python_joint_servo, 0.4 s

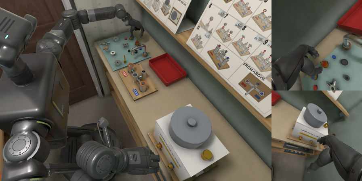R joints 89 82 -59 138 -102 87 -125, 362 -292 237, 0 0 -100, 100 0 0, 96, tips 15 -12 123, 21 106 124, 4 106 125, -13 107 122, -28 104 102. L joints 63 78 -59 74 84 -52 0, 511 588 93, 0 0 -100, -99 -11 0, 41, tips 15 -19 124, 24 -74 125, 6 -75 125, -10 -40 66, -22 -39 60. Torso joints 255. Base. Camera 347 -406 834, 8 56 -82, 99 -17 -2
right.servo_j([1.554, 1.431, -1.038, 2.414, -1.778, 1.511, -2.176])
right.gripper.move(0.096)
right.move_thumb(0.015, -0.012, 0.123)
right.move_index(0.021, 0.106, 0.124)
right.move_middle(0.004, 0.106, 0.125)
right.move_ring(-0.013, 0.107, 0.122)
right.move_little(-0.028, 0.104, 0.102)
left.servo_j([1.101, 1.369, -1.033, 1.291, 1.470, -0.903, 0.005])
left.gripper.move(0.041)
left.move_thumb(0.015, -0.019, 0.124)
left.move_index(0.024, -0.074, 0.125)
left.move_middle(0.006, -0.075, 0.125)
left.move_ring(-0.010, -0.040, 0.066)
left.move_little(-0.022, -0.039, 0.060)
torso.move(0.255)
base.move(0.000, 0.000, 0.000)

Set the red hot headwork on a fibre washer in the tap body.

left.servo_j([1.092, 1.365, -1.036, 1.290, 1.468, -0.890, 0.008])
left.move_thumb(0.015, -0.018, 0.124)
left.move_index(0.024, -0.075, 0.125)
left.move_middle(0.006, -0.075, 0.126)
left.move_ring(-0.010, -0.040, 0.065)
left.move_little(-0.021, -0.039, 0.060)
